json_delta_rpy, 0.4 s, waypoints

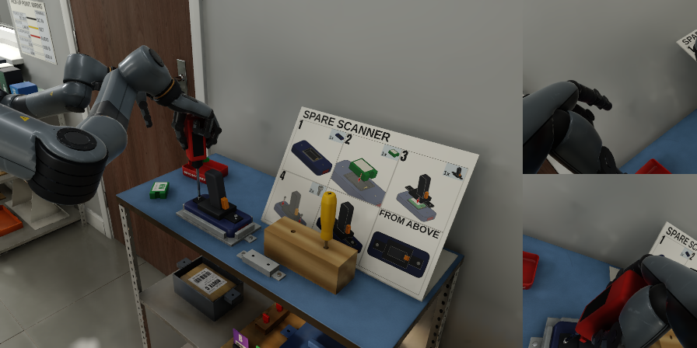R 582 -17 199, 0 3 -100, 100 0 0, 36, tips 16 19 123, 26 71 124, 6 72 124, -14 43 56. L 548 149 235, 50 -9 -86, -86 -19 -48, 71, tips 17 13 122, 29 -105 123, 6 -43 75, -13 -40 66. Base. Camera 347 -958 610, 35 82 -46, 92 -39 0

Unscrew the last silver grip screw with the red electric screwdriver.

{"right": {"position": {"x": 0.0, "y": 0.1, "z": 8.1}, "rotation": {"roll": -0.1, "pitch": 0.2, "yaw": 0.0}, "grip": 0.22, "thumb": {"thumb_x": 4.3, "thumb_y": 34.1, "thumb_z": -10.9}, "index": {"index_x": -2.0, "index_y": -19.1, "index_z": -5.2}, "middle": {"middle_x": 0.0, "middle_y": -18.0, "middle_z": -6.3}, "ring": {"ring_x": 0.1, "ring_y": 0.1, "ring_z": 0.0}}, "left": {"position": {"x": 1.7, "y": 0.1, "z": -1.1}, "rotation": {"roll": 0.0, "pitch": 0.1, "yaw": 0.0}, "grip": 0.73, "thumb": {"thumb_x": 0.8, "thumb_y": -0.2, "thumb_z": 0.0}, "index": {"index_x": 0.1, "index_y": 0.0, "index_z": 0.0}, "middle": {"middle_x": 0.0, "middle_y": 0.0, "middle_z": -0.1}, "ring": {"ring_x": 0.1, "ring_y": 0.0, "ring_z": 0.7}}, "base": {"forward": -0.1, "left": 0.0, "turn_left": 0.0}}
